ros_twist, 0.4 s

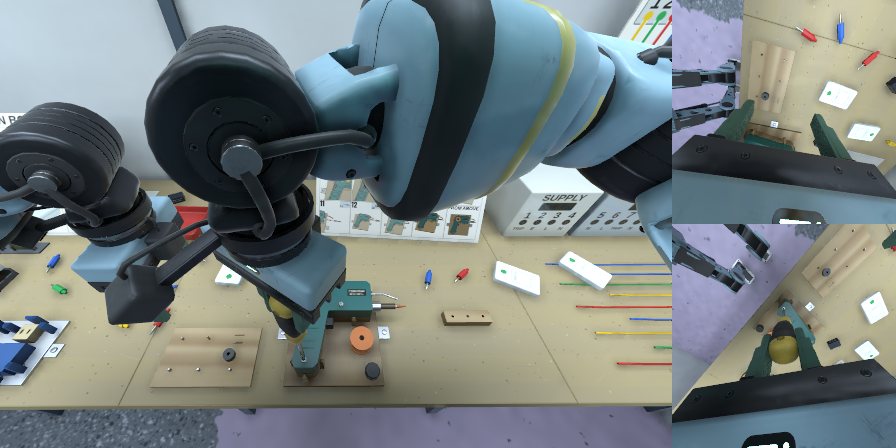R 329 51 238, -1 1 -100, 55 84 1, 31. L 397 235 178, 0 0 -100, 100 0 0, 80. Base. Head 0 45. Camera 200 0 499, 71 0 -71, 0 -100 0

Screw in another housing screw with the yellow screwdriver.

right_twist: {linear: {x: 0.003, y: 0.000, z: 0.000}, angular: {x: 0.01, y: 0.00, z: -2.15}}
right_gripper: {position: 0.000}
left_twist: {linear: {x: 0.000, y: 0.000, z: 0.000}, angular: {x: 0.00, y: 0.00, z: 0.00}}
left_gripper: {position: 0.080}
cmd_vel: {linear: {x: 0.000, y: 0.000}, angular: {z: 0.000}}
head: {pan: 0.00, tilt: 0.00}
